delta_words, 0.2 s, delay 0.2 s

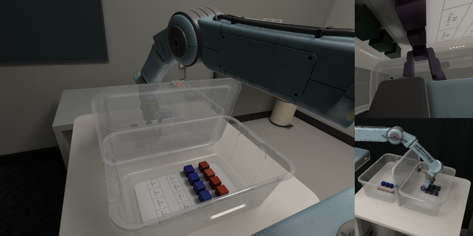R -69 396 575, 13 94 -32, 93 0 38, 25. Base. Camera 441, 3 49 87, 100 -6 0

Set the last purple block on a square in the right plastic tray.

R down 14 away 1 close 25
